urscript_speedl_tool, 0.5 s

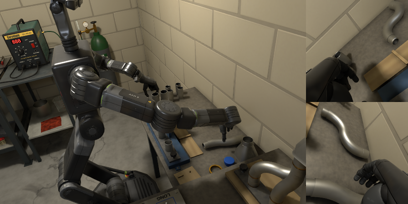R 246 806 893, 0 100 1, 16 0 99, 54, tips 15 12 125, 21 81 126, 4 81 125, -13 82 122, -28 83 110. L -108 751 1275, 0 100 1, -97 0 -24, 26, tips 15 -18 124, 15 -75 125, 6 -43 75, -10 -40 66, -21 -39 60. Base. Camera 876, -7 53 84, 99 13 0

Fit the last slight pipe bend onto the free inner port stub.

speedl(in_tool([0.001, -0.001, 0.004, 0.01, 0.00, 0.01]), a=5) # right
rq_move(111) # right
set_thumb([0.000, 0.000, 0.000]) # right
set_index([0.000, 0.000, 0.000]) # right
set_middle([0.000, 0.000, 0.000]) # right
set_ring([0.000, 0.000, 0.000]) # right
set_little([0.000, 0.000, 0.000]) # right
speedl(in_tool([0.000, 0.001, 0.000, 0.00, 0.00, 0.00]), a=5) # left
rq_move(186) # left
set_thumb([0.000, 0.000, 0.000]) # left
set_index([0.000, 0.000, 0.000]) # left
set_middle([0.000, 0.000, 0.000]) # left
set_ring([0.000, 0.000, 0.000]) # left
set_little([0.000, 0.000, 0.000]) # left
set_base([0.000, 0.000, 0.000])
